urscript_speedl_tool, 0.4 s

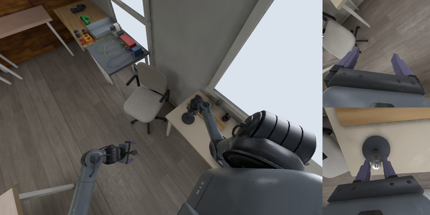R 254 930 405, 1 100 0, 72 -1 -69, 37. L -189 799 85, 25 95 19, -10 22 -97, 94. Base. Camera 1046, 0 89 45, 100 0 0

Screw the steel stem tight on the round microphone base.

speedl(in_tool([0.001, -0.001, 0.000, 0.00, -0.01, -1.77]), a=5) # right
rq_move(156) # right
speedl(in_tool([0.000, 0.000, 0.000, 0.00, 0.00, 0.00]), a=5) # left
rq_move(0) # left
set_base([0.000, 0.000, 0.000])
